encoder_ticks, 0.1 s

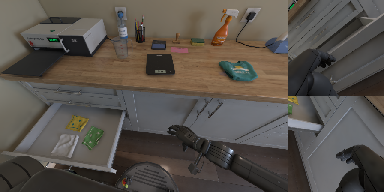R joints 30 56 -68 129 22 -41 29, 324 -95 723, 11 14 -98, 63 76 18, 96, tips 15 -12 123, 21 104 125, 4 106 125, -13 107 122, -28 104 103. L joints -45 -1 45 67 144 -60 -134, -2 444 544, 50 10 -86, -85 -16 -51, 96, tips 15 13 123, 21 -105 124, 3 -106 126, -13 -107 122, -28 -104 102. Torso joints 241. Base. Head 14 46. Camera 109 19 1324, 61 17 -77, 24 -97 -2
2390,2682,1274,3515,2298,1586,2374,96,15,-12,123,21,104,125,4,106,125,-13,107,122,-28,104,103,1541,2039,2565,2809,3683,1370,520,96,15,13,123,21,-105,124,3,-106,126,-13,-107,122,-28,-104,102,241,0,0,2048,2207,2572

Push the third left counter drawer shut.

2389,2681,1274,3514,2297,1586,2374,96,15,-12,124,21,106,124,4,106,125,-13,107,122,-28,104,103,1556,2044,2566,2784,3679,1365,510,96,15,12,123,21,-106,124,4,-105,126,-13,-106,122,-28,-105,102,241,0,0,2048,2207,2572
